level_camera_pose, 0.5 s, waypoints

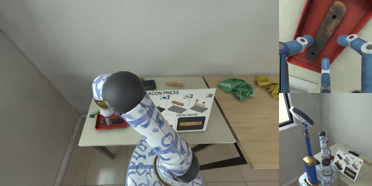R -192 677 326, 0 100 0, -7 0 100, 50, tips 0 -33 146, 28 16 146, -28 17 146. Base. Head -1 52. Camera 1596, 0 79 62, 100 0 0
R452669331500600500493500600050t500500500i500500500m500500500 B500500500 E500500

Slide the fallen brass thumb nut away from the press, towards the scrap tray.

R460656347499600506494494600036t500508500i493496500m506496500 E499500
